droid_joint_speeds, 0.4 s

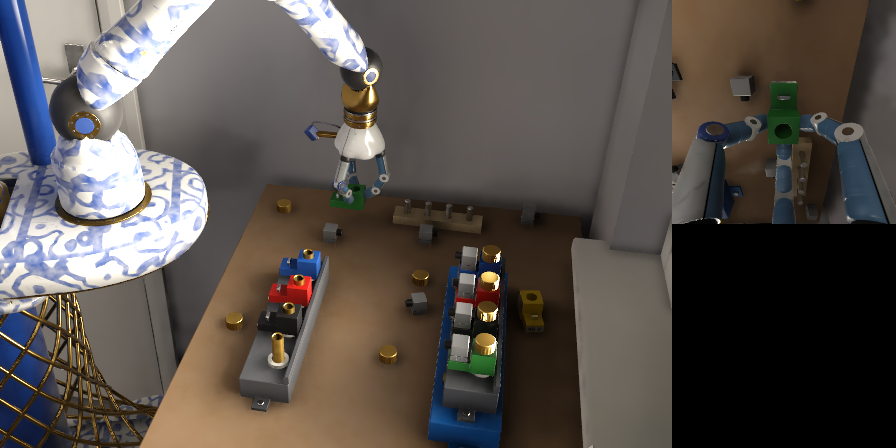R joints -3 39 10 105 -10 37 -21, 511 90 898, 0 1 -100, 76 65 0, 29, tips 0 -26 146, 21 13 145, -14 8 145. Torso joints 586. Base. Camera 301 -1218 1758, 10 81 -58, 99 -13 0

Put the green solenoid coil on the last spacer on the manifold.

[0.58, -0.39, 0.07, 0.42, 0.06, 0.00, -0.57, 0.90, 0.000, 0.003, -0.003, -0.003, 0.000, -0.003, 0.003, 0.000, -0.003, 0.000, 0.000, 0.000, 0.000]
